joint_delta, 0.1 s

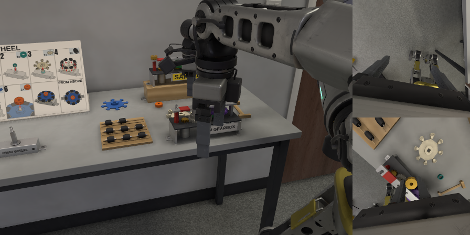R joints 101 39 -91 86 -81 97 -140, 496 -195 150, 0 0 -100, 14 -99 0, 28. L joints -11 129 37 119 133 -88 45, 317 251 257, 0 0 -100, 0 -100 0, 110. Torso joints 369. Base. Camera 214 725 542, 31 -83 -46, -94 -34 0

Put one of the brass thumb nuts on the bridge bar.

R500416509438502501481472 B500500500
